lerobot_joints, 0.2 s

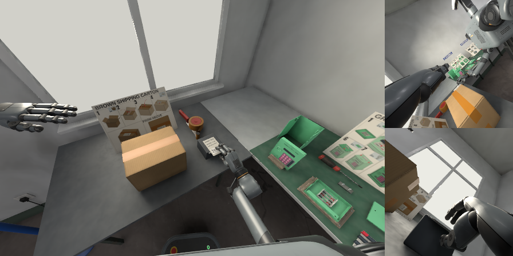R joints -20 11 -12 92 -22 33 28, 513 -186 80, 82 34 -46, 42 18 89, 36, tips 17 21 124, 26 73 125, 6 73 125, -13 40 67. L joints 8 72 10 76 -46 105 96, 430 403 376, 3 -44 -90, -5 90 -44, 28, tips 58 -103 74, 33 -142 97, 6 -153 101, -22 -144 97. Torso joints 701. Base. Head -5 46. Camera 130 -6 677, 69 -6 -72, -8 -100 0
{"right_j1.pos": -20.3, "right_j2.pos": 11.2, "right_j3.pos": -12.4, "right_j4.pos": 92.2, "right_j5.pos": -21.9, "right_j6.pos": 32.9, "right_j7.pos": 27.9, "right_grip.pos": 38, "right_thumb_x.pos": 16.6, "right_thumb_y.pos": 20.6, "right_thumb_z.pos": 123.7, "right_index_x.pos": 25.9, "right_index_y.pos": 73.1, "right_index_z.pos": 124.8, "right_middle_x.pos": 5.6, "right_middle_y.pos": 73.2, "right_middle_z.pos": 124.5, "right_ring_x.pos": -13.1, "right_ring_y.pos": 40.4, "right_ring_z.pos": 66.6, "left_j1.pos": 7.7, "left_j2.pos": 72.5, "left_j3.pos": 10.4, "left_j4.pos": 75.9, "left_j5.pos": -46.5, "left_j6.pos": 105.2, "left_j7.pos": 96.1, "left_grip.pos": 29, "left_thumb_x.pos": 57.9, "left_thumb_y.pos": -103.0, "left_thumb_z.pos": 74.0, "left_index_x.pos": 33.3, "left_index_y.pos": -142.3, "left_index_z.pos": 96.6, "left_middle_x.pos": 5.6, "left_middle_y.pos": -153.1, "left_middle_z.pos": 101.4, "left_ring_x.pos": -21.8, "left_ring_y.pos": -144.0, "left_ring_z.pos": 97.3, "t1.pos": 701.1, "forward.pos": 0.0, "left.pos": 0.0, "turn_left.pos": 0.0, "pan.pos": -4.6, "tilt.pos": 45.8}

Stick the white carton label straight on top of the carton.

{"right_j1.pos": -18.8, "right_j2.pos": 10.8, "right_j3.pos": -12.6, "right_j4.pos": 91.3, "right_j5.pos": -22.0, "right_j6.pos": 32.0, "right_j7.pos": 27.7, "right_grip.pos": 37, "right_thumb_x.pos": 16.6, "right_thumb_y.pos": 20.5, "right_thumb_z.pos": 123.7, "right_index_x.pos": 25.5, "right_index_y.pos": 73.2, "right_index_z.pos": 125.1, "right_middle_x.pos": 5.6, "right_middle_y.pos": 72.7, "right_middle_z.pos": 124.6, "right_ring_x.pos": -13.1, "right_ring_y.pos": 40.4, "right_ring_z.pos": 66.7, "left_j1.pos": 7.5, "left_j2.pos": 72.5, "left_j3.pos": 10.5, "left_j4.pos": 76.0, "left_j5.pos": -46.4, "left_j6.pos": 105.2, "left_j7.pos": 96.1, "left_grip.pos": 30, "left_thumb_x.pos": 58.0, "left_thumb_y.pos": -103.0, "left_thumb_z.pos": 74.0, "left_index_x.pos": 33.0, "left_index_y.pos": -142.4, "left_index_z.pos": 96.6, "left_middle_x.pos": 5.6, "left_middle_y.pos": -152.4, "left_middle_z.pos": 102.3, "left_ring_x.pos": -21.5, "left_ring_y.pos": -144.0, "left_ring_z.pos": 97.3, "t1.pos": 701.1, "forward.pos": 0.0, "left.pos": 0.0, "turn_left.pos": 0.0, "pan.pos": -4.7, "tilt.pos": 45.8}
